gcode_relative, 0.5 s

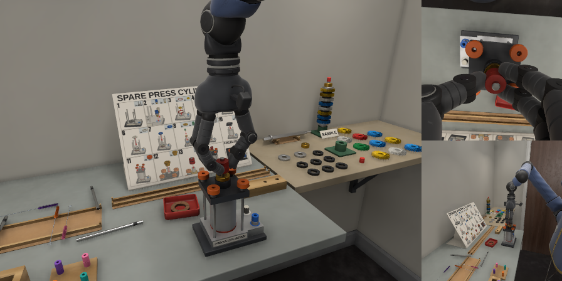R 517 88 989, 0 0 -100, 4 100 0, 12, tips 0 -17 176, 15 18 177, -15 18 178. Base. Camera 56 308 1234, 86 -36 -36, -39 -92 -2

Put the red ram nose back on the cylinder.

G91 G1 X0.3 Y-0.2 Z-9.5 A0.0 B0.0 C0.0 S0.0
